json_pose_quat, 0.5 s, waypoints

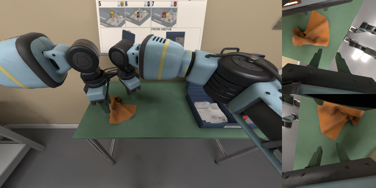R 545 46 129, 5 -7 -100, 83 56 0, 42. L 466 140 148, -1 -5 -100, -98 -18 1, 42. Base. Head 0 44. Camera 218 0 457, 72 0 -69, 0 -100 0
{"right": {"position": [0.545, 0.046, 0.129], "rotation": [0.038, 0.467, 0.883, -0.022], "gripper": 0.042}, "left": {"position": [0.466, 0.140, 0.148], "rotation": [0.020, 0.768, -0.640, 0.012], "gripper": 0.042}, "base": [0.000, 0.000, 0.000], "head": [0.002, 0.768]}

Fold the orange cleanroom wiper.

{"right": {"position": [0.561, 0.047, 0.048]}, "left": {"position": [0.491, 0.140, 0.071], "rotation": [0.019, 0.765, -0.643, 0.011]}}
